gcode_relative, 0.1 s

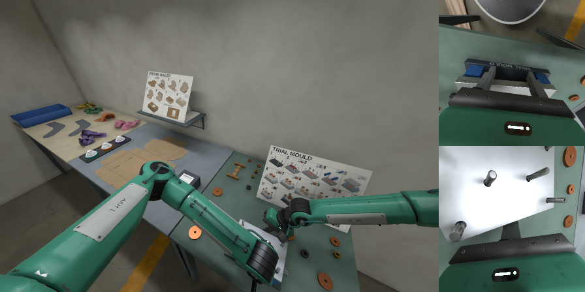R 431 -190 50, 8 48 -87, 44 77 46, 0. L 304 -116 53, 16 -2 -99, 49 87 6, 70. Base. Camera 143 -4 718, 81 -1 -59, -1 -100 0

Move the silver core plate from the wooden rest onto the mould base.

T1 G91 G1 X3.9 Y-2.0 Z-0.1
T2 G91 G1 X-3.9 Y2.1 Z0.1
